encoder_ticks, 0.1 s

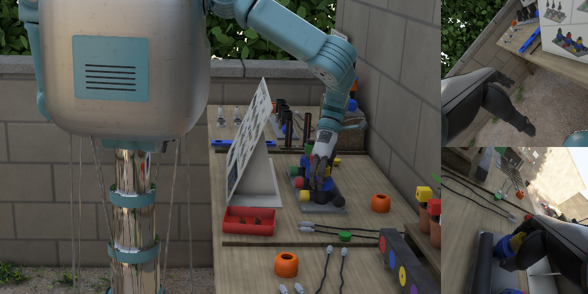R joints -31 60 1 88 74 -93 -163, 97 -510 74, 0 0 -100, -93 38 0, 55, tips 15 11 125, 21 82 126, 4 80 126. L joints 5 4 -65 102 -28 -84 65, 282 -35 94, 0 0 -100, -100 0 0, 96, tips 15 12 123, 21 -106 124, 4 -106 125. Torso joints 520. Base. Camera -1495 -416 670, 94 11 -31, 13 -99 2
1697,2736,2054,3052,2886,989,192,55,15,11,125,21,82,126,4,80,126,2111,2091,1305,3203,1730,1091,2788,96,15,12,123,21,-106,124,4,-106,125,520,0,0,2048

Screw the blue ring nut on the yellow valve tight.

1677,2696,2142,2982,2977,997,302,38,16,28,122,21,71,124,4,75,124,2111,2091,1305,3203,1730,1091,2788,96,15,12,123,21,-106,124,4,-106,125,520,0,0,2048
